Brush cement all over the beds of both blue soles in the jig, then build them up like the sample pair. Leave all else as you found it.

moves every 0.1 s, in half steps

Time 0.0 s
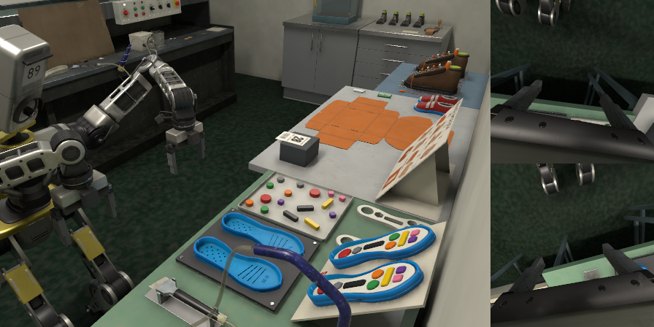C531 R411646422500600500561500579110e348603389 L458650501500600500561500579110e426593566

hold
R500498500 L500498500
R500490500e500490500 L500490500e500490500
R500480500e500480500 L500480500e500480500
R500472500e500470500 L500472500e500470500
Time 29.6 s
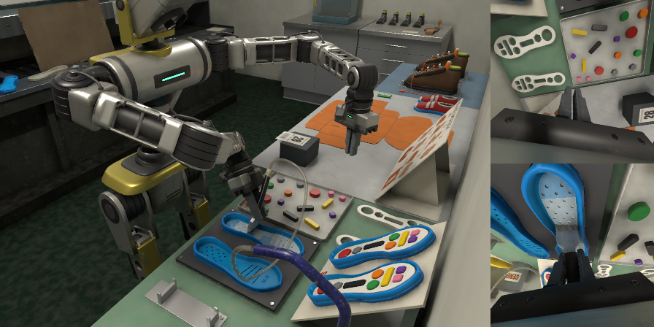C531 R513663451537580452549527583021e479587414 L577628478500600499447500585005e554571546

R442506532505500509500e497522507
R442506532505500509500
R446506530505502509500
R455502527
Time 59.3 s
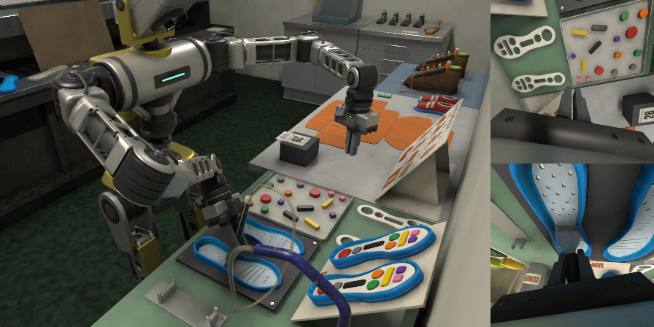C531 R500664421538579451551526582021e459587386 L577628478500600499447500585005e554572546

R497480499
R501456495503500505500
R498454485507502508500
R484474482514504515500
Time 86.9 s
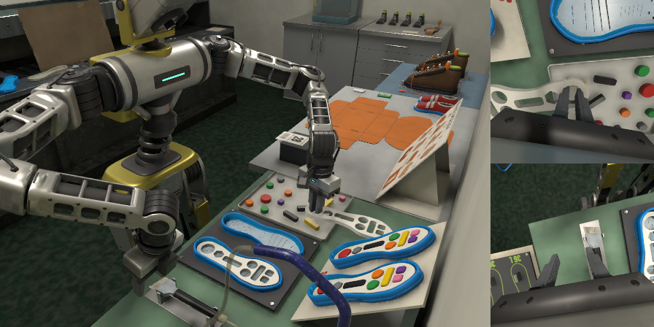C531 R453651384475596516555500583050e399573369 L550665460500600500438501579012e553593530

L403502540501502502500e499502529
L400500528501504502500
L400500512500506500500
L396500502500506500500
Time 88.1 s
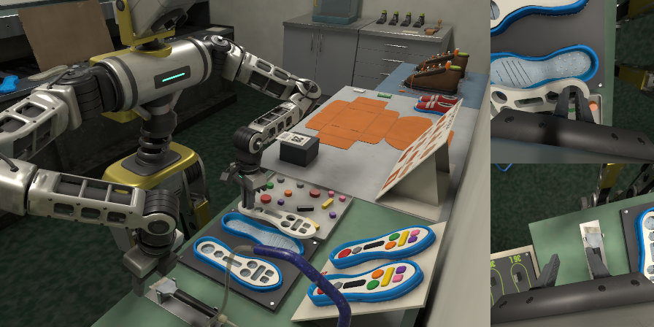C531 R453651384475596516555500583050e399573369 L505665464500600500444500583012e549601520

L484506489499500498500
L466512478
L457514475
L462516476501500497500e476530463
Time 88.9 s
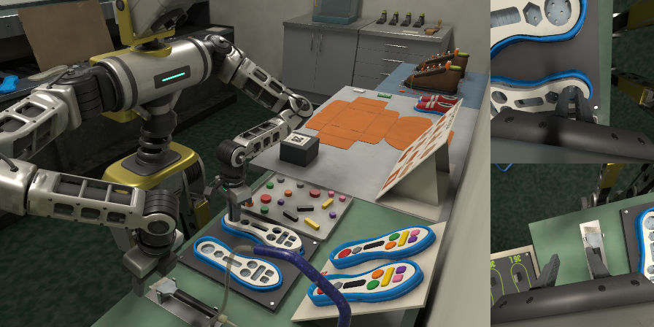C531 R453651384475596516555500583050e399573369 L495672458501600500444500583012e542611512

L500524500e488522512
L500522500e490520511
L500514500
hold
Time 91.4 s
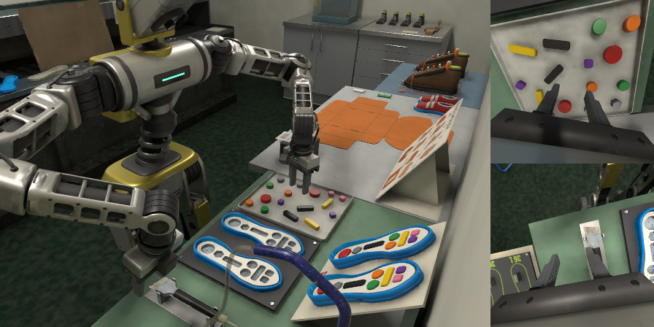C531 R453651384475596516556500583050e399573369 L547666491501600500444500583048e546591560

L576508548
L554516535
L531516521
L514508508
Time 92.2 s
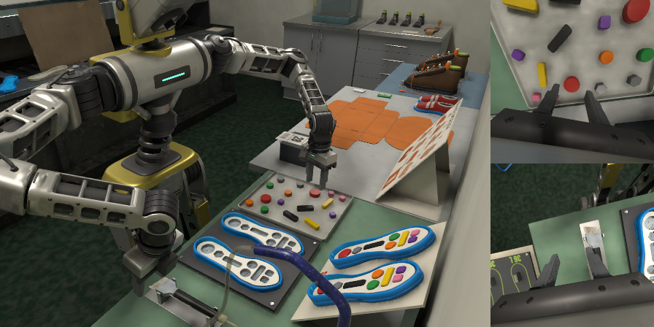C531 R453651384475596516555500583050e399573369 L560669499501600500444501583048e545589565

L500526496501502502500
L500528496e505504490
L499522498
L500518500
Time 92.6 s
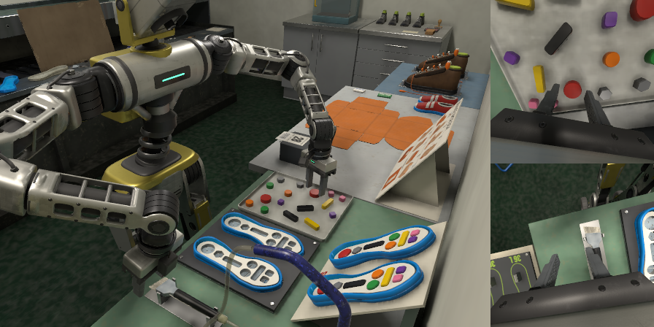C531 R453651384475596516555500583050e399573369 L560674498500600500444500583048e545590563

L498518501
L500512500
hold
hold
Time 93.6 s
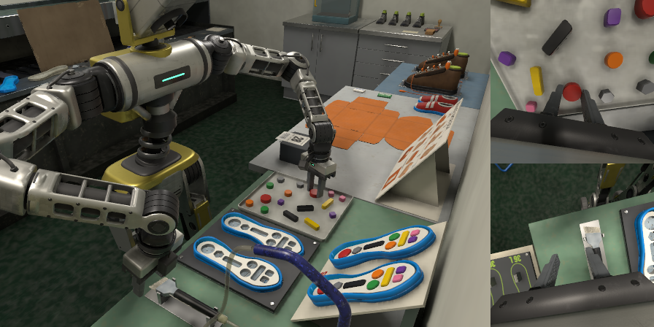C531 R453651384475596516556500583050e399573369 L560676498500600501444499583035e545591562

L495458496
L474452481
L451458462500498500500
L431474444500492500500
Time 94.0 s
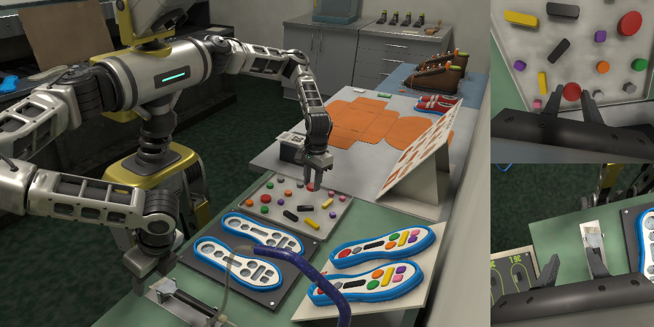C531 R453651384475596516556500583050e399573369 L554667494500600500444500583035e546589562

L421490435500484500500
L416500431500484500500
L416500431498488501500e514528431
L415500432498488501500
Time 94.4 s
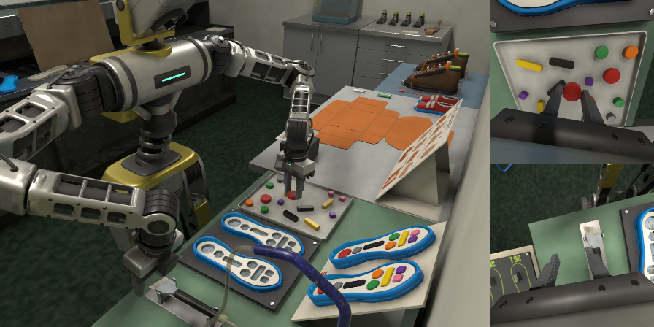C531 R453651384475596516555500583050e399573369 L537666480500600500436500577035e549596549

L415500432500488500500
L415500432501488502500
L416500431500488500500
L417500433498488501500e484534407
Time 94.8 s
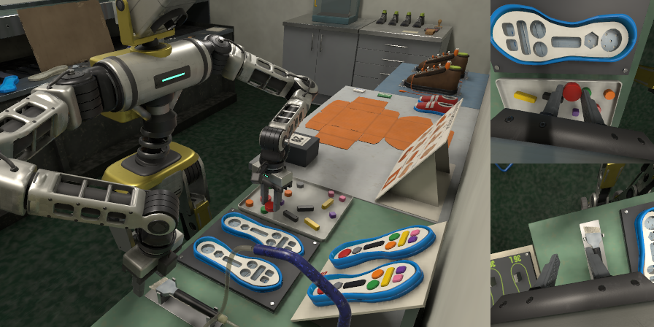C531 R453651384475596516555500583050e399573369 L519666465500600500429500571035e548604531

L416500434498490501500e473538409
L416500431500490500500e441574419
L415500432500488500500e408606429
L416500434500488500500e391602435
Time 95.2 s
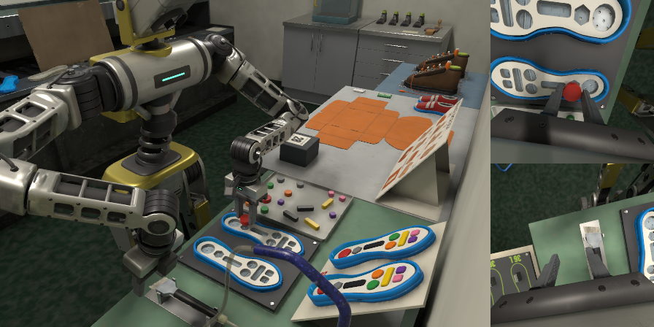C531 R453651384475596516555500583050e399573369 L501666451500600500424499565035e536619513

L417500433499488498500e388578434
L419502435499488498500e387558437
L423504439500486500500e394540445
L438508451e420522457
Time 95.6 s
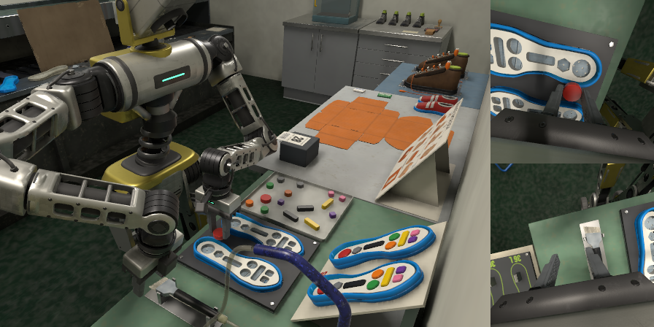C531 R453651384475596516555500583050e399573369 L483666437500600501418499557035e513632500

L455512464e451508469
L477510481497500499500
L491502494
hold
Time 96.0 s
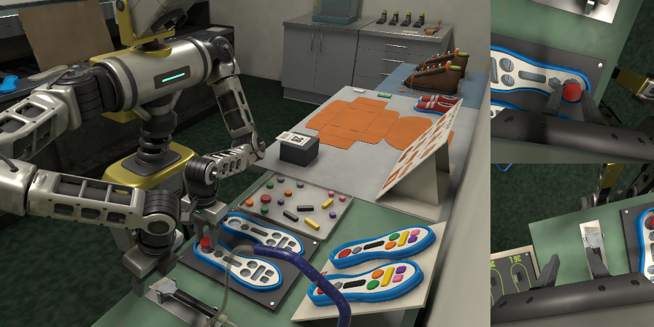C531 R453651384475596516555500583050e399573369 L477668432500600500417500556035e506633496

hold
L502510499
L502518496
L503518498
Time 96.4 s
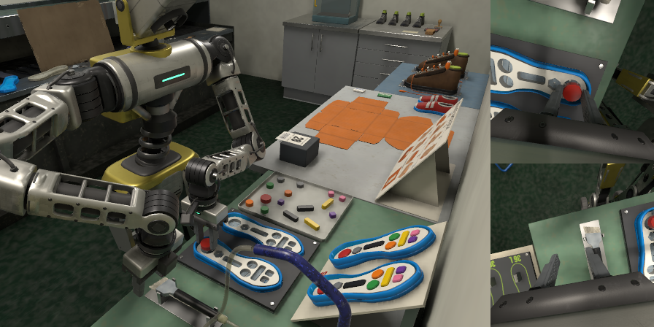C531 R453651384475596516555500583050e399573369 L477670432500600500417500556035e506633496

L502514499
L500514500
L500512500
L500508500
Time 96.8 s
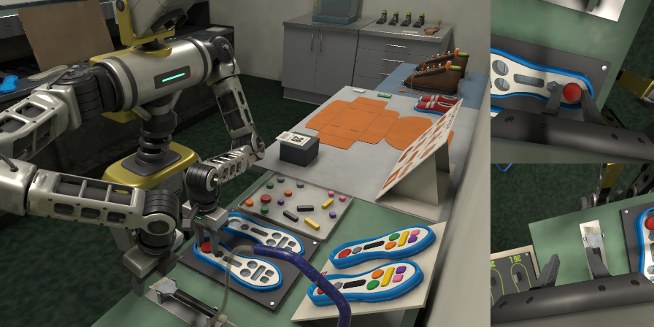C531 R453651384475596516555500583050e399573369 L478673432500600500417500556035e506634497

L500502500500500500510
L500500500500500500504
L498500501
L500500500
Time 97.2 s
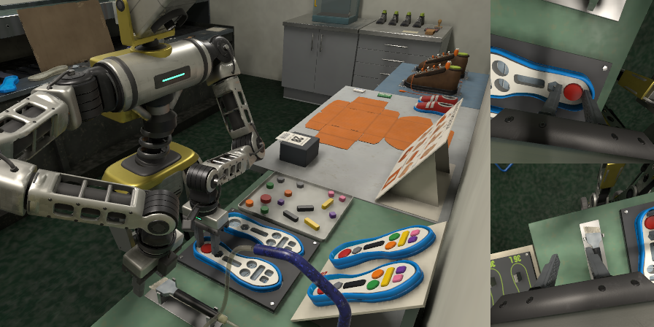C531 R453651384475596516556500583050e399573369 L478673432500600500417500556039e506634497

L502496499
L502478499
L505462504
L526466528
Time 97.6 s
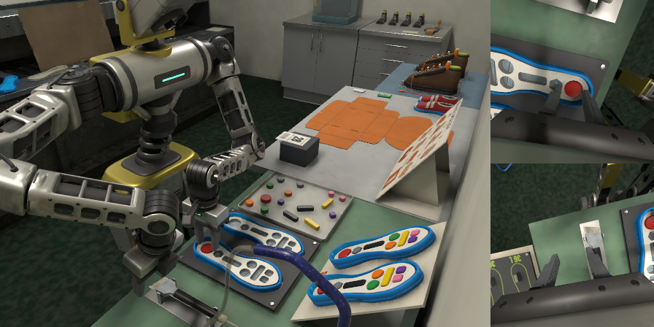C531 R453651384475596516555500583050e399573369 L478669432500600499417500556039e506633496

L553480557502504499497e546502549
L569492575503512501500e560502572
L572498580501518502500e561498582
L572500580500518500500e556494590
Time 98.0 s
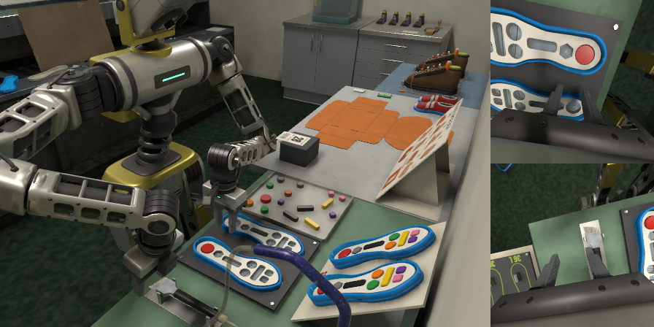C531 R453651384475596516555500583050e399573369 L491666446500600500422500562036e517634510

L572500580502516499500e552486590
L573500582502514499500e547480593
L573502582500512500500e545474597
L572500580500512500500e538466598
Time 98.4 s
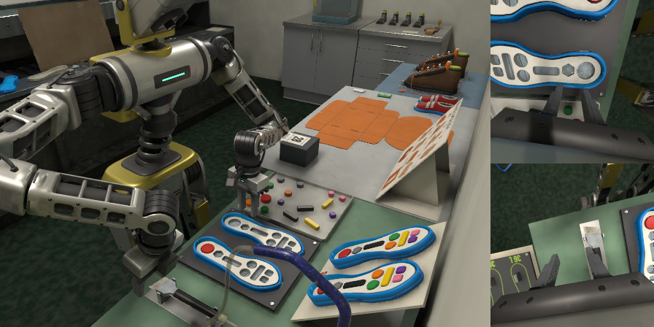C531 R453651384475596516555500583050e399573369 L507666464500600500429500570036e528630530

L572500580500514500500e533458597
L572500580502514499500e527450598
L574500579502514499500
L574500579501514502500
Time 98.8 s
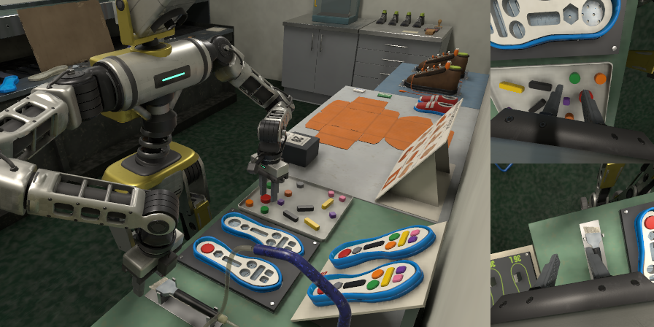C531 R453651384475596516556500583050e399573369 L522666481500600500436500577036e534619552

L573502582501514502500
L573500582500512500500
L572500580500514500500
L568502574500516500500
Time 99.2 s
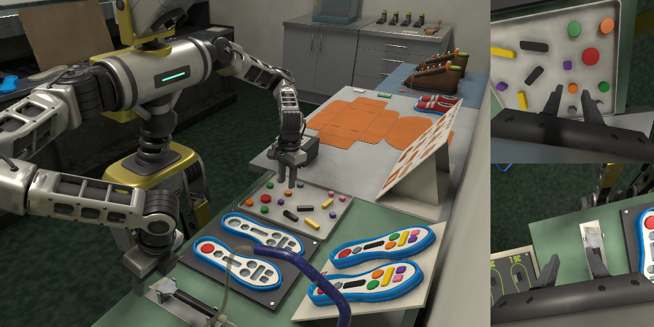C531 R453651384475596516555500583050e399573369 L538666498499600500445500583036e535604570

L562504568502514499500
L550512556502510499500
L536516541
L520512521
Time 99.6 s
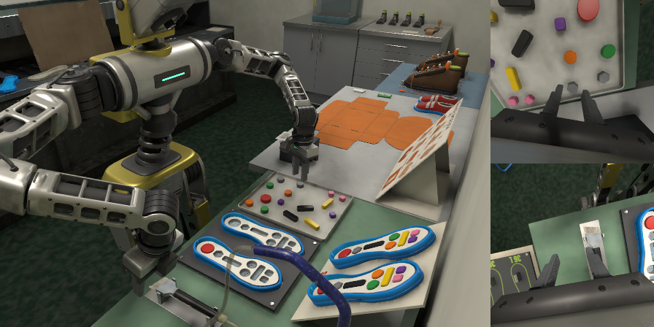C531 R453651384475596516556500583050e399573369 L549668510500600500451500587036e533594578

L507506508
hold
hold
L496516498499498498500
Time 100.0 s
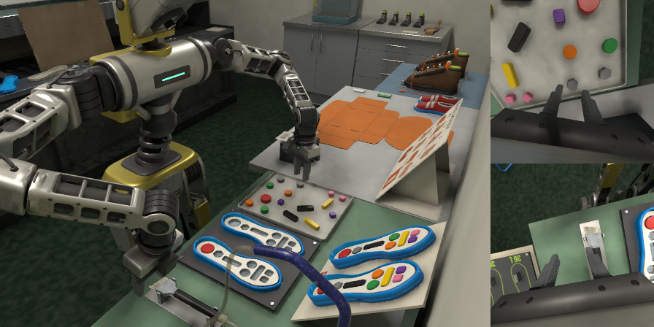C531 R453651384475596516555500583050e399573369 L550669511500600501451499587036e533593578

L495534496497496499500
L496538498
L500528500500498500500
L498516501
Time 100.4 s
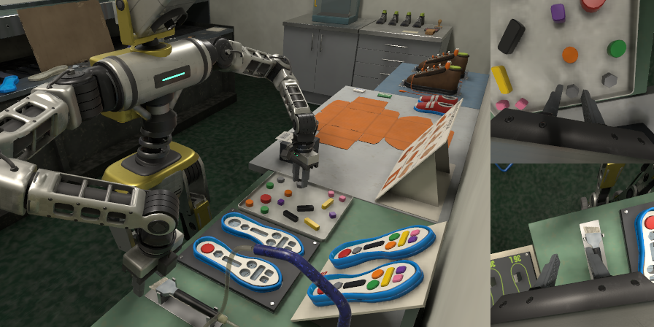C531 R453651384475596516555500583050e399573369 L549676510500600499449500586036e533597577

hold
L500500500
L500498500500500500483
hold
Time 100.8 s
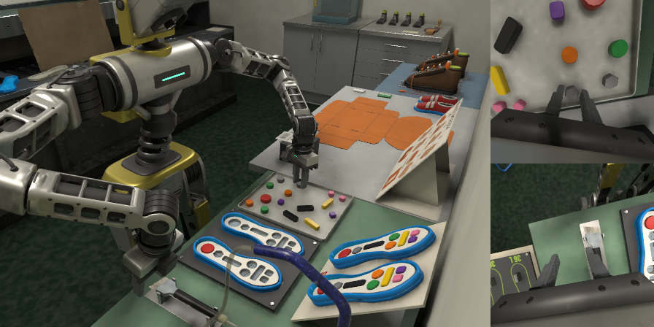C531 R453651384475596516555500583050e399573369 L549676511500600500449500586022e532597577

L500500500
hold
L500496500500500500494
L500478500
L497458495
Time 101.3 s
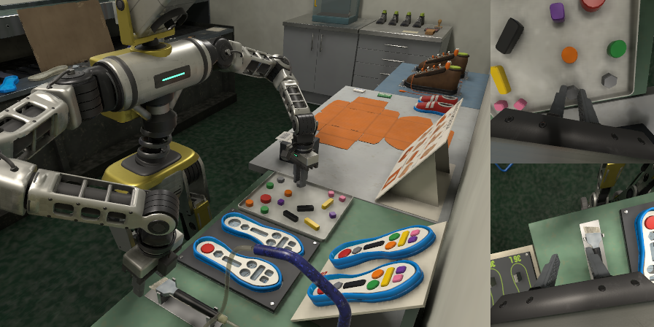C531 R453651384475596516555500583050e399573369 L549674511500600500449500586022e533596577

L481452472
L461458447500502500500
L446476430500512500500e514550454
L439492422500522500500e514562438
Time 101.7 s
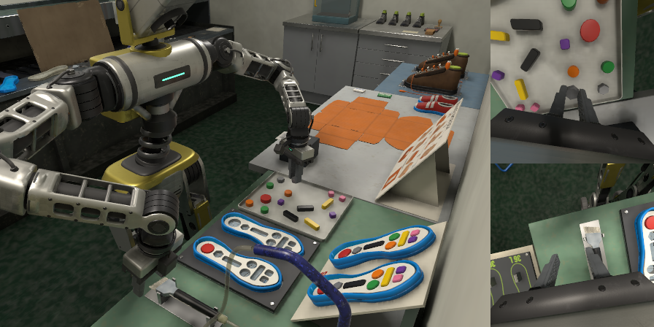C531 R453651384475596516555500583050e399573369 L542666501500600500452500588022e535601572

L437498414500524500500e510570424
L435500411500520500500e506570413
L433500412500518500500
L433500412500518500500
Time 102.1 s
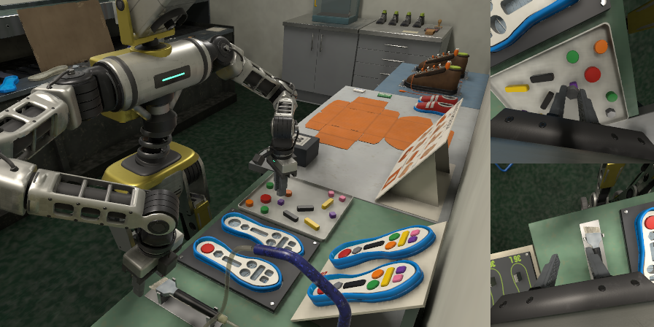C531 R453651384475596516555500583050e399573369 L528666483500600500467500594022e536615554

L432500410498518501500
L432500410500518500500
L433500412500518500500
L433500412500518500500e481522395
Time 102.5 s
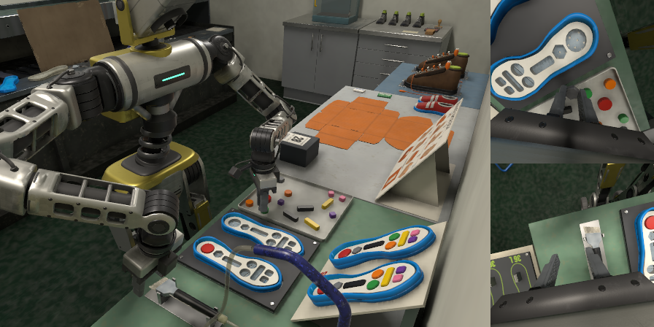C531 R453651384475596516555500583050e399573369 L513666464500600500480500598022e533625532

L433500412498518501500e487504393
L433500412498518501500e490492394
L435500411498518501500e477492397
L434498414500518500500e463494403
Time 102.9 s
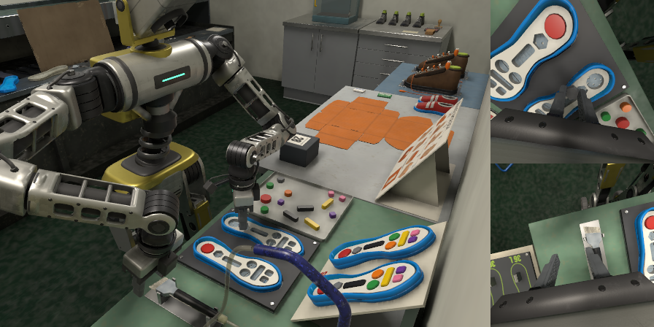C531 R453651384475596516555500583050e399573369 L499666445500600500493500600022e529625509

L439500422500520500500e458492415
L449502431498520501500e462490429
L459508443498512501500e467492445
L466510455
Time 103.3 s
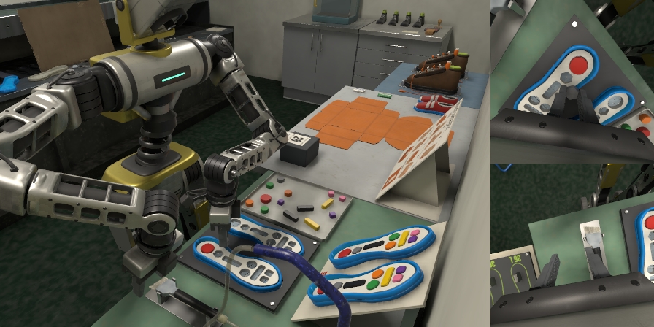C531 R453651384475596516555500583050e399573369 L488667430500600500506500600022e521623493

L480508475
hold
hold
hold
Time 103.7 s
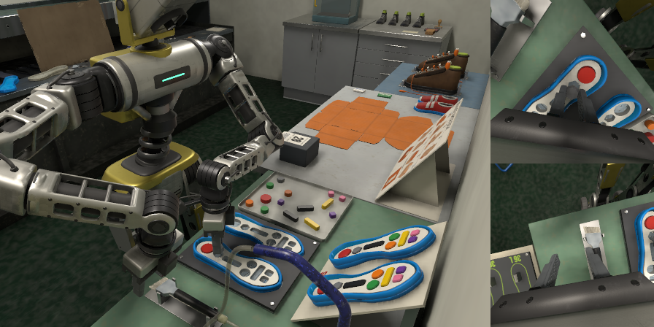C531 R453651384475596516555500583050e399573369 L485668427500600500506500600022e518623490

L498510504
L495518508
L497520507
L499516503
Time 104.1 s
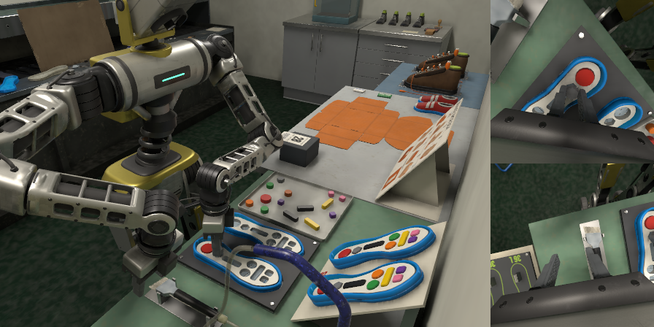C531 R453651384475596516555500583050e399573369 L484670428500600500506500600022e518624491

L500514500
L500512500
hold
L500502500500500500510
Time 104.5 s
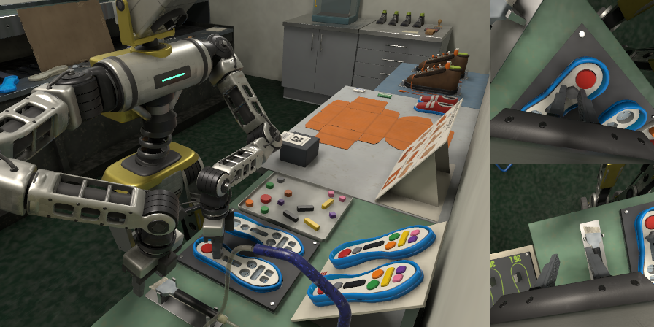C531 R453651384475596516555500583050e399573369 L484673428500600500506500600022e517625492

L500500500500500500504
L500498500
L500482500
L504464502
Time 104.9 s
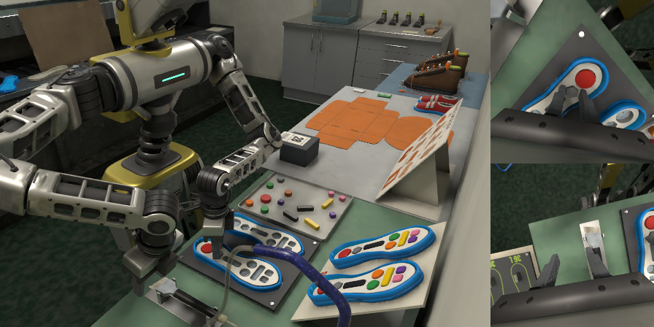C531 R453651384475596516556500583050e399573369 L484672428500600500506500600026e518624492

L527464521
L555478544
L576490559500498500500
L581496565500496500503e557492575
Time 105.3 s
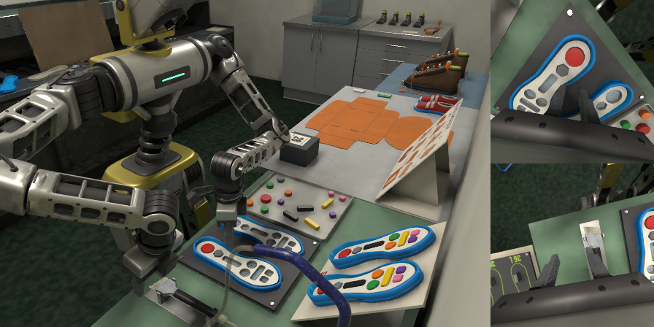C531 R453651384475596516555500583050e399573369 L494666435500600499505501600026e525624500

L583500567503494501500
L584500566
L584500566500496500500
L583500567500496500500
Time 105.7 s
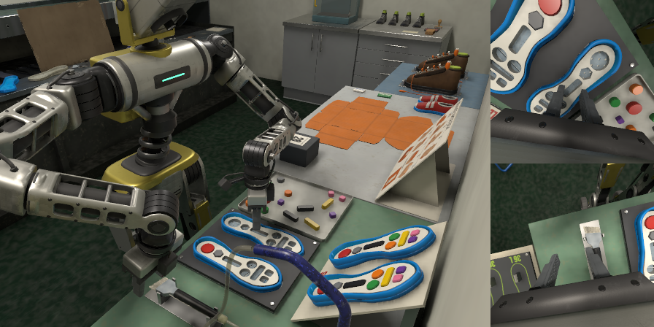C531 R453651384475596516556500583050e399573369 L512666450500600500502500600029e536621518

L583502567500496500500
L583502567502496499500
L583500564502496499500e523466577
L583500564500496500500e519462575
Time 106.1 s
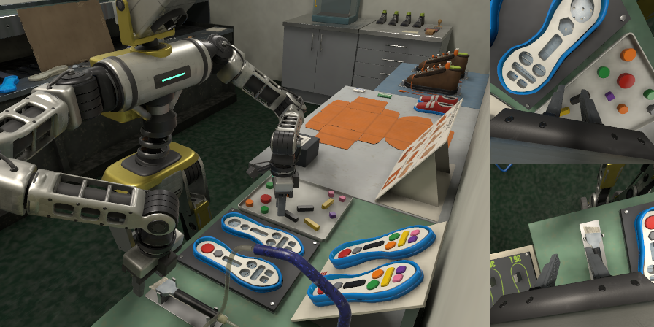C531 R453651384475596516556500583050e399573369 L530666464500600500499500600029e541616535

L584502566500496500500
L579504565500494500500
L562512552
L542518535
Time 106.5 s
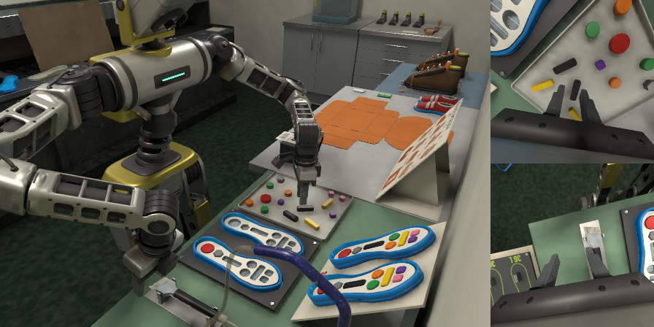C531 R453651384475596516556500583050e399573369 L546667477500600500495500600029e542609549

L522514517
L509504506
hold
hold
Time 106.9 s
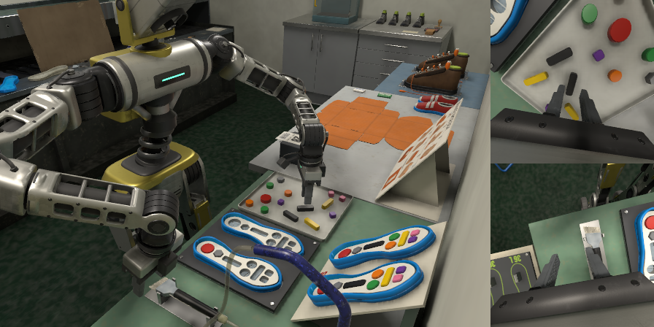C531 R453651384475596516556500583050e399573369 L549669479500600500495500600029e542609551

L498518497502502499500
L499534494
L498536497
L500528500
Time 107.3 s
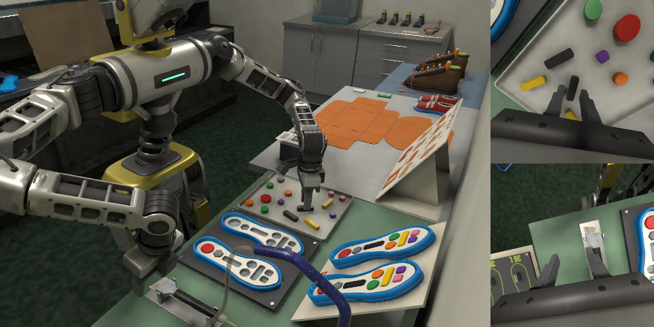C531 R453651384475596516555500583050e399573369 L549674478500600501496499600029e541611550

L498516501
L500506500
hold
L500500500500500500482
